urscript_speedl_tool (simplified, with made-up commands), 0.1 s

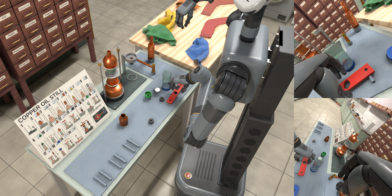R 201 837 1292, 0 100 0, -87 0 -49, 9, tips 17 34 123, 25 60 124, 6 59 125, -13 40 67. L 178 1120 1077, -7 100 3, 87 8 -49, 41, tips 17 -18 124, 26 -76 124, 6 -75 125, -13 -40 66. Base. Camera 1956, 0 74 67, 100 0 0

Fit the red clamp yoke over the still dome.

right: speedl(in_tool([0.000, 0.000, 0.000, 0.00, 0.00, 0.00]), a=5)
right: rq_move(231)
right: set_thumb([0.000, 0.000, 0.000])
right: set_index([0.000, 0.000, 0.000])
right: set_middle([0.000, 0.000, 0.000])
right: set_ring([0.000, 0.000, 0.000])
left: speedl(in_tool([0.002, -0.002, 0.010, 0.00, 0.00, 0.00]), a=5)
left: rq_move(147)
left: set_thumb([0.000, 0.000, 0.000])
left: set_index([0.000, 0.000, 0.000])
left: set_middle([0.000, 0.000, 0.000])
left: set_ring([0.000, 0.000, 0.000])
set_base([0.000, 0.000, 0.00])
